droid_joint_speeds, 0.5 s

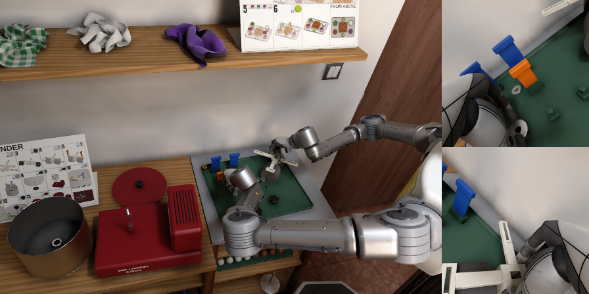R joints 45 42 -66 112 20 -87 92, 629 -148 912, 1 4 -100, 96 -27 0, 18, tips 15 28 133, 17 77 135, 7 48 68, -11 46 60. L joints 61 44 -91 94 28 -38 66, 682 96 851, 3 -1 -100, -87 49 -3, 10, tips 17 -33 122, 18 -70 124, 7 -48 73, -11 -45 64. Torso joints 808. Base. Camera 176 842 1915, 46 -58 -67, -74 -67 7

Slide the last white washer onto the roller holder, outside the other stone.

[0.00, 0.00, 0.00, 0.00, 0.00, 0.00, 0.00, 0.97, 0.000, 0.000, 0.000, 0.000, 0.000, 0.000, 0.000, 0.000, 0.000, 0.000, 0.000, 0.000, -0.01, 0.03, 0.02, -0.03, 0.12, 0.16, -0.04, 1.00, 0.000, 0.000, 0.000, 0.000, 0.000, 0.000, 0.000, 0.000, 0.000, 0.000, 0.000, 0.000, 0.000, 0.000, 0.000, 0.000]
